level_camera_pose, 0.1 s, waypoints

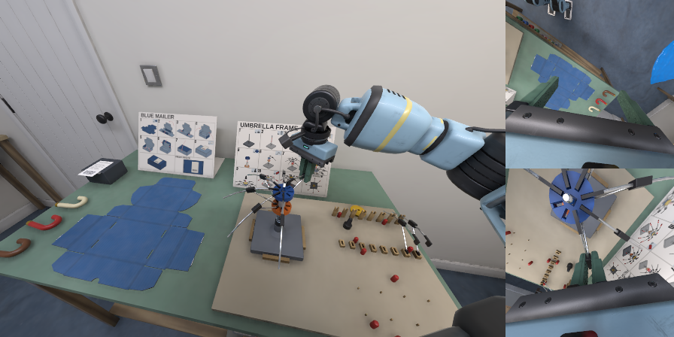R 155 311 391, 1 100 1, -58 0 81, 8. L -512 64 78, 0 100 0, -98 0 -21, 110. Base. Head -12 36. Camera 1356, 0 59 81, 100 0 0
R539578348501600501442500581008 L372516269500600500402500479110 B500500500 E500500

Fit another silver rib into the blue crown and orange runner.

R539580347501600501442500581000 E501499
